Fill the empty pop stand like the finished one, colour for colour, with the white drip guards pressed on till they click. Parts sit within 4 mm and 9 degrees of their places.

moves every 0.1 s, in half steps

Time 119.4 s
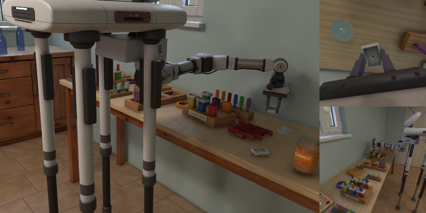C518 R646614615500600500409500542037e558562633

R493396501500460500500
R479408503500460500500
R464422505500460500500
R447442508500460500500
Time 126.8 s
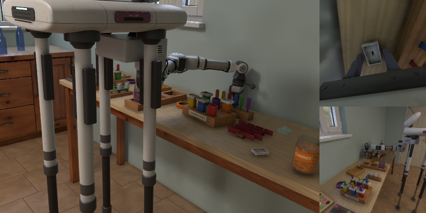C518 R615631669499600500456499410050e526567655

R500512500
hold
hold
R500500500500500500478
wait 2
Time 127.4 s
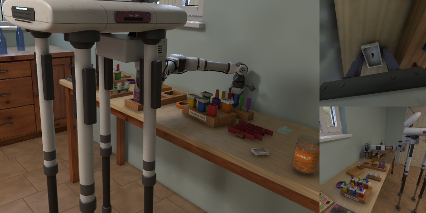C518 R615634669499600500456499410050e526568655

hold
hold
hold
hold
hold
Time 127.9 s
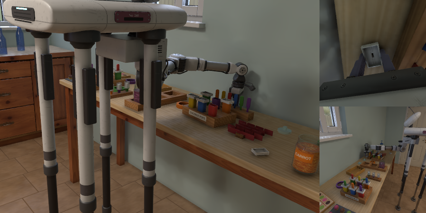C518 R615634669499600500456499410037e526568655

R500468500500502500500
R500434500500506500500
R500402500500510500500
R501390498500514500500
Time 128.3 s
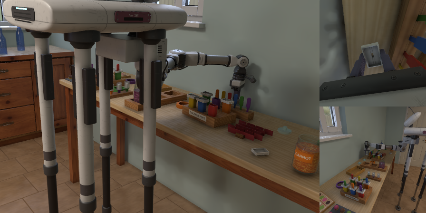C518 R615620669499600500452500412037e525563655

R497384496500518500500
R490386488500520500500
R473396473500522500500e475456501
R455412456499524502500
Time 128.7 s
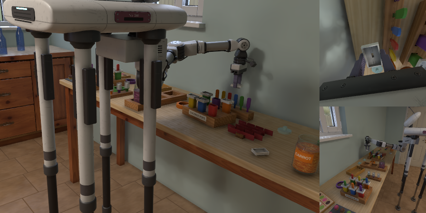C518 R611598665500600500440500420037e523552654

R434442439499524502500
R422468426499522502500
R416490421497520501500
R414500420497518501500
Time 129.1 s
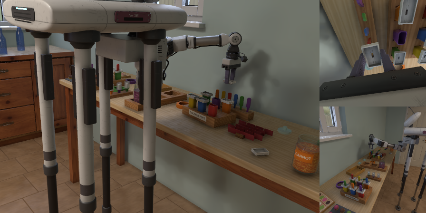C518 R598591653500600501429501429037e508547657

R414510420497520501500
R420520423497522501500
R438536441497518501500
R460544463497512501500
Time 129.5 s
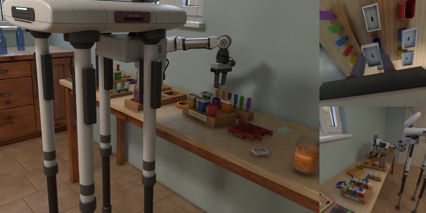C518 R582596638500600501420500440037e495549658

R480534481
R493514492499502502500
hold
hold
hold
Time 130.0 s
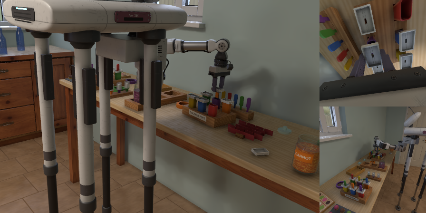C518 R580599637499600500419499442037e493551659

R503524499
R503544499
R501550498
R500538500
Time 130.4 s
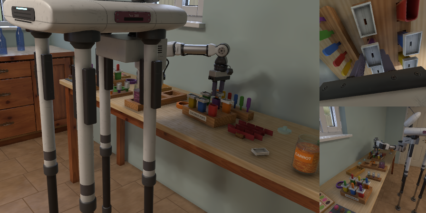C518 R580605637499600500419499442037e493554660

R500530500
R500528500
R498532499
R498540499
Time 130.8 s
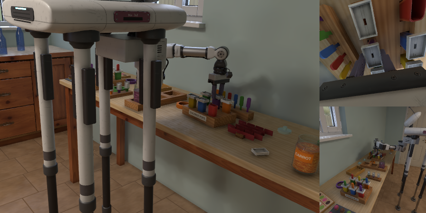C518 R580608637500600501419501441038e493556660

R500532500
R500514500
R500494500
R502470501
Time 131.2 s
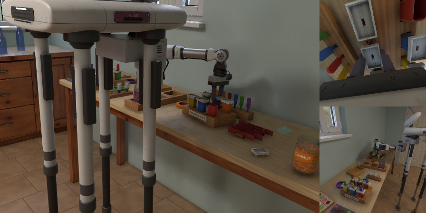C518 R580611636500600500419500441037e493556660

R502448501
R500442500
R500464500
hold
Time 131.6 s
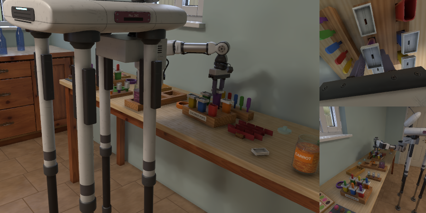C518 R580602637499600500419500441037e493552659

R500498500500502500500
hold
hold
hold
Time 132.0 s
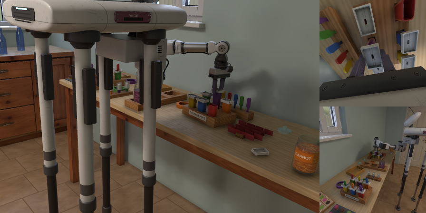C518 R580601637499600500418500442037e493552659

R500526500
R500548500
R498554499
R500540500500500500513
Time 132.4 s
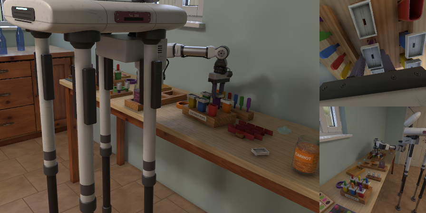C518 R580608637499600500418499442037e493555660

R500522500
hold
hold
hold
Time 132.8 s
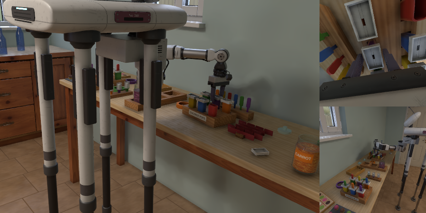C518 R580611637499600500418499442050e493556660

hold
hold
hold
R500466496500496500500
R503436488500490500500
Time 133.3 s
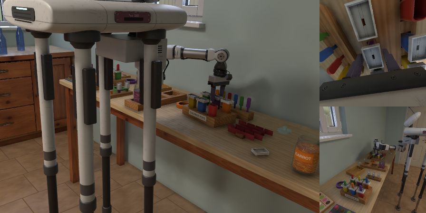C518 R580609636499600500419499442050e493555660

R513428455501482498500
R521448421500474500500
R525470394500470500500
R527486386500470500500
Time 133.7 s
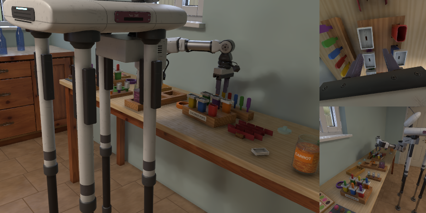C518 R584598623499600500429500429050e500547658

R528496384500470500500e575478483
R528500384500472500500
R528502384500472500500
R528500384500474500500
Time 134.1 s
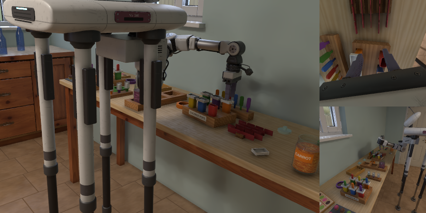C518 R588597602499600500443500418050e516542653

R528500383501474498500
R528500383501474498500e598506459
R530500383500472500500e601514453
R529500385498472499500
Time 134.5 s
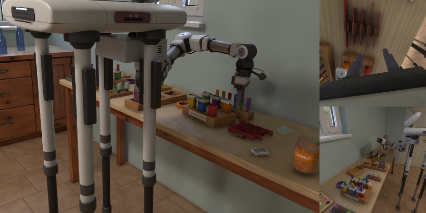C518 R594597578500600501459500409050e536541644

R528500384498472499500e592500436
R528500384501474498500e593516432
R530502383500474500500
R529506385501472498500
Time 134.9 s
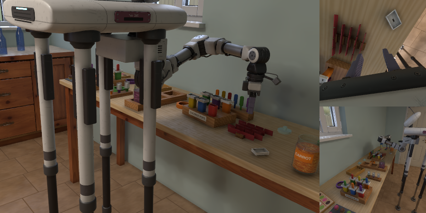C518 R599598555499600501476500403050e555541630

R528520389499470497500
R523542398499466497500
R520572423498466499500
R512594448500468500500
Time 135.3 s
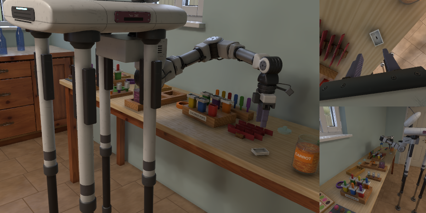C518 R604603533499600500499500400050e567542614

R508592475500474500500
R503576490499480497500
R500542500
R497516501
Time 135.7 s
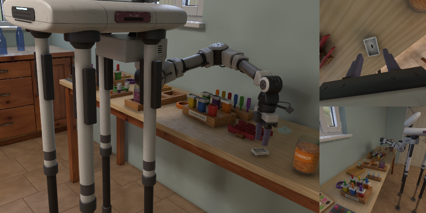C518 R606621528500600500516500401050e571548611

R499500502500500500500
hold
R502500501
R504510502
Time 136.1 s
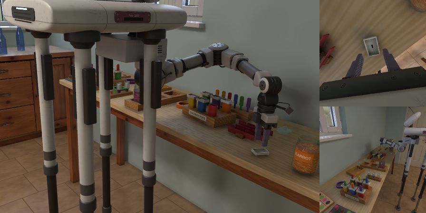C518 R606621528500600500516500401050e571548611

R505526503500498500500
R505540503
R503546504
R499542502
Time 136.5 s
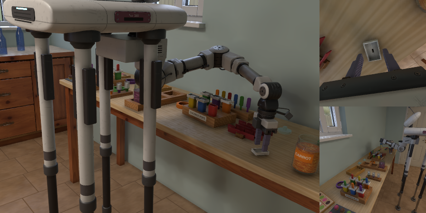C518 R607628529499600500517500401050e572551611

R500536500
R500524500
R500512500
hold
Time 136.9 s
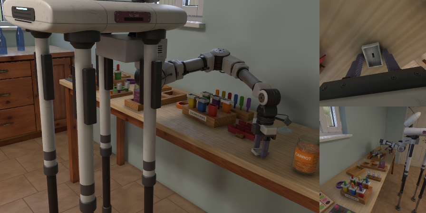C518 R607633529500600500517500401050e572554610

hold
R500500500500500500478
hold
hold
hold
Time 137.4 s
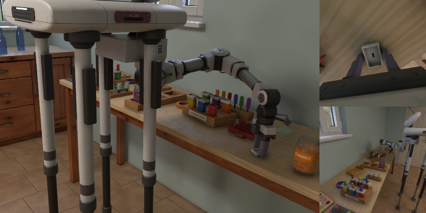C518 R606633529500600500517500401042e572554610

hold
hold
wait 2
R500466500500504500500
R501430498500508500500
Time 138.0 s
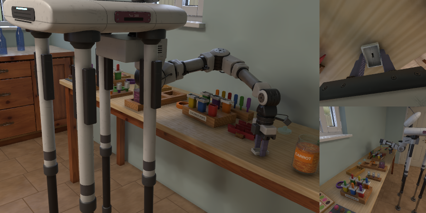C518 R606631529499600500516500401037e572553611

R501400498500518500500
R500390500500524500500
R498382508500530500500e481458511
R493384519499534502500
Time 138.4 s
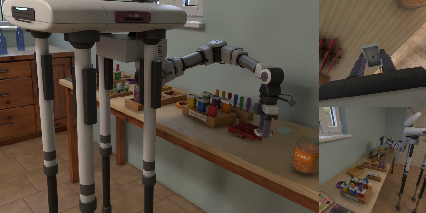C518 R606610529500600500501500400037e569543612

R480400541499536502500
R470418566501538503500
R459448589502536501500
R453474601499534502500
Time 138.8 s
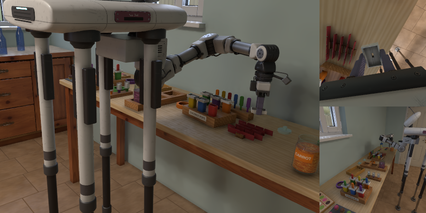C518 R602593538500600500478500402037e560538622

R450492607499532502500
R449498609499530502500
R449500609502530501500e416530581
R447502608501530503500
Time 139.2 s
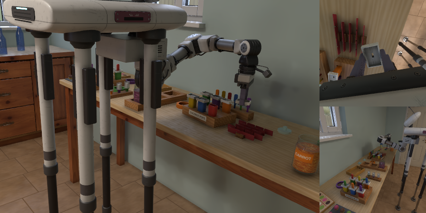C518 R591591563500600500455500411037e543542640

R449502609501530503500
R449502609499530502500
R449500609500530500500e386520556
R449502609500530500500e379506543
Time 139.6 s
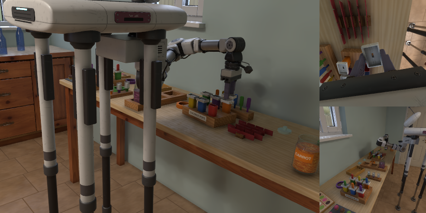C518 R581591585500600499437500423037e523549653

R452510603502532501500e380496532
R455518596499534502500e389502522
R467532573499530502500e419518516
R476542549499520502500
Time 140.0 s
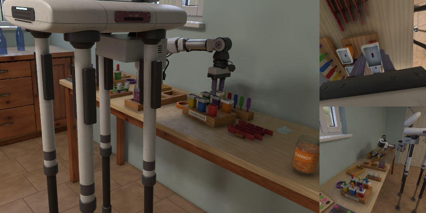C518 R572595604500600499422499438037e501550658

R489532522502512501500
hold
R500500500
hold
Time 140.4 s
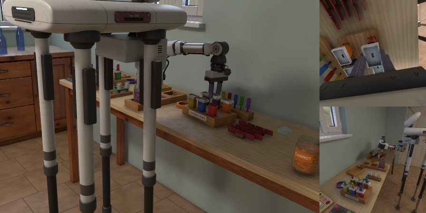C518 R571599607499600500418500442037e498553659

hold
R500522500500498500500
R500542500
R498548499500498500500
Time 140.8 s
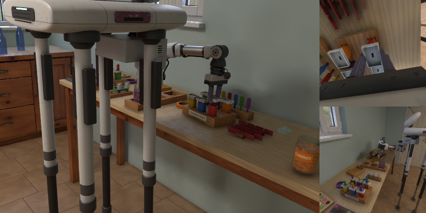C518 R571603607499600500419500442037e498554659

R498536499
R498528499
R500526500
R500526500
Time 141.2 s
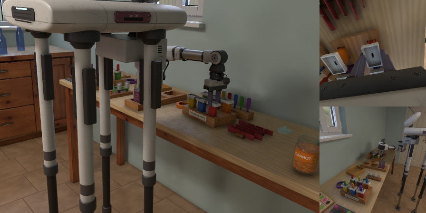C518 R571609607500600500419500441037e498557660

R499526502
R499528502
R500518500
R500490500
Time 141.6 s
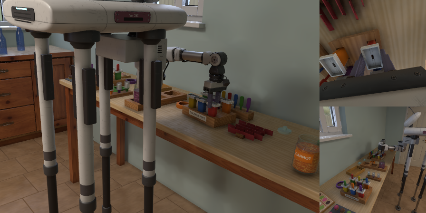C518 R571611607500600501419500441038e498558660

R500464500
R500446500
R500446500
R500466500
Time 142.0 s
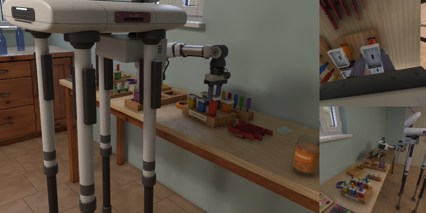C518 R571602607500600500419500441037e497554659

R500486500
hold
hold
hold
R500526500
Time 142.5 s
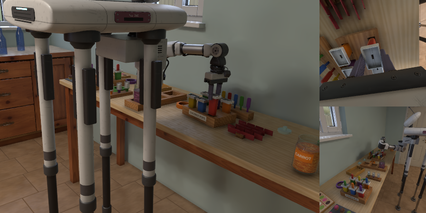C518 R571601607499600500419500441037e498553659

R500550500
R500554500
R500540500498498499513
R500522500
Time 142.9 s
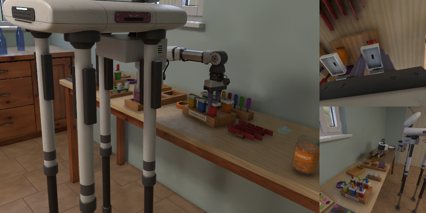C518 R571611607499600500420499441037e498557660

R500508500500500500500
R500500500
hold
hold
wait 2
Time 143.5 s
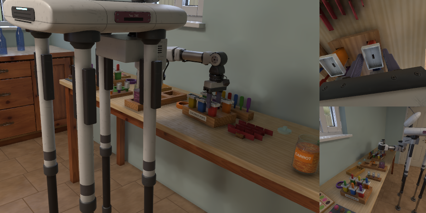C518 R571611607499600500419499441050e497558660

R502472501500500500476
R507442504500498500500
R532430516500496500500
R561440530500494500500
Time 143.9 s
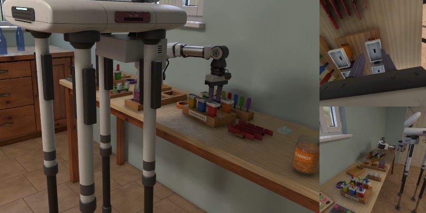C518 R573602608500600500420500440034e499553659

R584462543500494500500
R594480548501494498500
R595494551501494498500
R597498552503494499500
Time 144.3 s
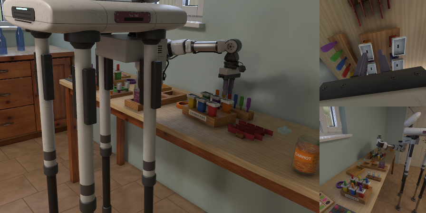C518 R588597616500600499422499437026e510551657

R599502553503494499500
R600502551501494498500
R598506550501494498500
R593512547501494498500
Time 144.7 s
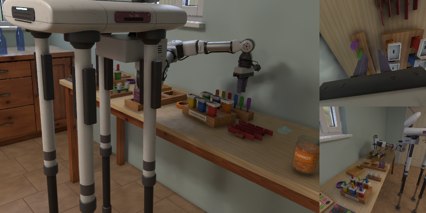C518 R610597627499600499426499433026e524551653

R573524538
R551530527501496498500
R526524515
hold
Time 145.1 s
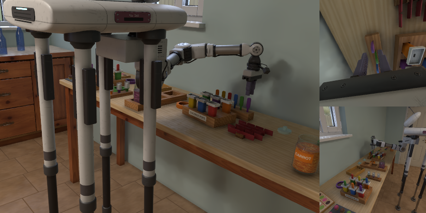C518 R621601633500600499427499431026e533554650

hold
hold
R499518497500502500500
R497536492
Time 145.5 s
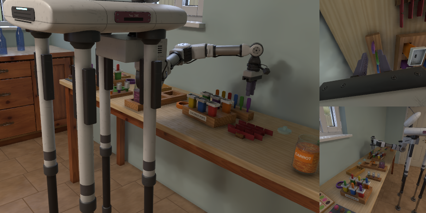C518 R621603633500600500427500431026e533554650

R496548494
R499546497
R500540500
R500530500
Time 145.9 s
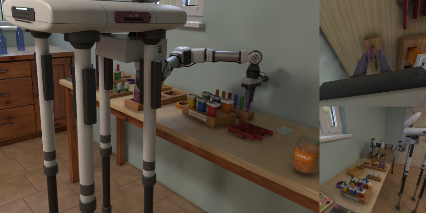C518 R621611632500600500427500432026e532558651

R498516499
hold
hold
R502500501500500500474
